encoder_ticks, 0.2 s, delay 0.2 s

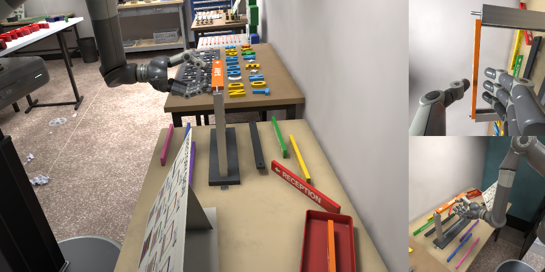R joints -6 57 29 130 158 114 -60, 630 244 308, 99 13 -11, -11 -2 -99, 28, tips 0 -27 176, 30 24 178, 0 24 178, -30 24 178. Torso joints 892. Base. Camera 830 -716 623, -19 86 -48, 98 17 -9
1983,2697,2374,3522,3850,3343,1369,28,0,-27,176,30,24,178,0,24,178,-30,24,178,892,0,0,2048

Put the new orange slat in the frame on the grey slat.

1996,2705,2384,3511,3845,3336,1360,28,0,-27,176,30,24,177,0,25,178,-30,24,178,893,0,0,2048
